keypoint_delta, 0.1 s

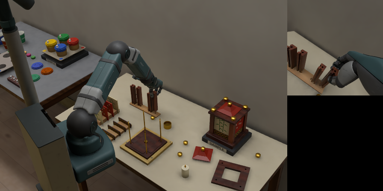R -19 1207 1669, -16 98 15, 68 0 74, 20, tips 15 30 124, 24 64 125, 6 65 125. Base. Camera 1361, -4 59 81, 100 7 0

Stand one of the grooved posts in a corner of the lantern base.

R502470477510500512491500489t500503499i500498500m500498500
